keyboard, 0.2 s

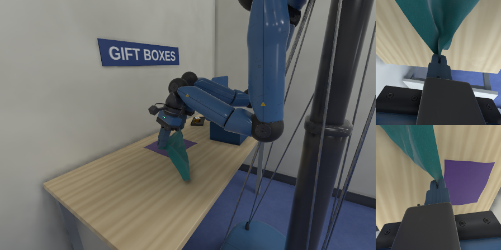R -44 267 811, -22 97 11, -91 -24 35, 2. L -115 277 631, -35 93 -7, 58 16 -80, 2. Base. Camera 471, -1 31 95, 100 4 0

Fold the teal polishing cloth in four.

R> a2 r18 w12 i2 e3 j2 x2 L> a14 r20 w14 i2 q4 j3 x2
